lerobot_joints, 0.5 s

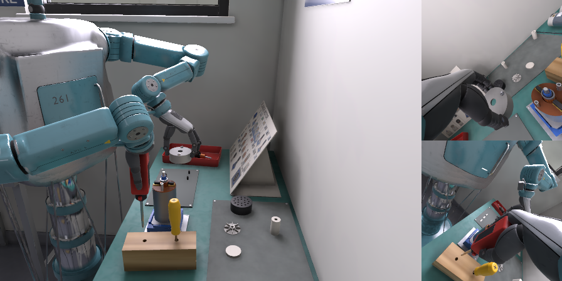R joints 61 29 -60 92 99 -85 -64, 398 -70 254, -3 5 -100, -49 87 6, 36, tips 16 20 124, 24 71 125, 7 71 125. L joints 82 40 -105 135 37 -100 121, 369 164 222, 0 -1 -100, -92 -39 0, 64, tips 15 -4 125, 24 -82 125, 6 -83 125. Torso joints 433. Base. Camera 832 -574 619, -40 83 -38, 90 44 1
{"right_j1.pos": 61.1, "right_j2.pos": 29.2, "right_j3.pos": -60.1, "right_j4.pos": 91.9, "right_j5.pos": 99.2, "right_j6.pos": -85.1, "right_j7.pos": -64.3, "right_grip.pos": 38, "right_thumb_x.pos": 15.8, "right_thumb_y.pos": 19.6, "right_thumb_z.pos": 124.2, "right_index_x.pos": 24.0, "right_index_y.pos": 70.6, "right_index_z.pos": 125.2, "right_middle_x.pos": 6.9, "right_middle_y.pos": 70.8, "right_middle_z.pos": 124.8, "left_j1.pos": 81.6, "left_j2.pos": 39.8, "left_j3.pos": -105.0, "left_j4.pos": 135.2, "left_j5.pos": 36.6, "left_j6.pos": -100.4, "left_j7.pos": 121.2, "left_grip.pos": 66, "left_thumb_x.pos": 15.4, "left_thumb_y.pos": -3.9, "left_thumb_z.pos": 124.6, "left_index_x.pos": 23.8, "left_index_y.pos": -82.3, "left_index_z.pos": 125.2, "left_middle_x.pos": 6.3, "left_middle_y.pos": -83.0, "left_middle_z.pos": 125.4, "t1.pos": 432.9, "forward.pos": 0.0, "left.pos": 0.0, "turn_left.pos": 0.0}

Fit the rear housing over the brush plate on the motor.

{"right_j1.pos": 61.3, "right_j2.pos": 29.1, "right_j3.pos": -60.1, "right_j4.pos": 92.1, "right_j5.pos": 99.2, "right_j6.pos": -85.2, "right_j7.pos": -64.0, "right_grip.pos": 22, "right_thumb_x.pos": 19.0, "right_thumb_y.pos": 51.6, "right_thumb_z.pos": 114.2, "right_index_x.pos": 22.6, "right_index_y.pos": 58.4, "right_index_z.pos": 122.5, "right_middle_x.pos": 6.1, "right_middle_y.pos": 56.4, "right_middle_z.pos": 119.6, "left_j1.pos": 88.0, "left_j2.pos": 18.5, "left_j3.pos": -105.9, "left_j4.pos": 125.2, "left_j5.pos": 48.6, "left_j6.pos": -103.4, "left_j7.pos": 131.5, "left_grip.pos": 51, "left_thumb_x.pos": 15.9, "left_thumb_y.pos": -16.4, "left_thumb_z.pos": 124.7, "left_index_x.pos": 23.6, "left_index_y.pos": -75.2, "left_index_z.pos": 125.4, "left_middle_x.pos": 6.2, "left_middle_y.pos": -75.9, "left_middle_z.pos": 124.3, "t1.pos": 432.9, "forward.pos": 0.0, "left.pos": -0.1, "turn_left.pos": 0.0}
